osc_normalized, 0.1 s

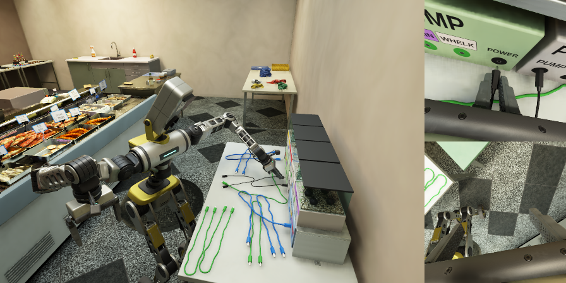R 350 -460 362, 0 0 -100, 0 -100 0, 110. L 439 557 49, 59 33 -74, 49 -87 0, 13. Base. Camera 956 -627 911, -60 66 -45, 75 66 -2

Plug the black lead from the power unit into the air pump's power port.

[0.000, 0.000, 0.000, 0.000, 0.000, 0.000, -1.00, 0.024, 0.015, -0.004, 0.000, 0.000, 0.000, 0.99, 0.000, 0.000, 0.000]
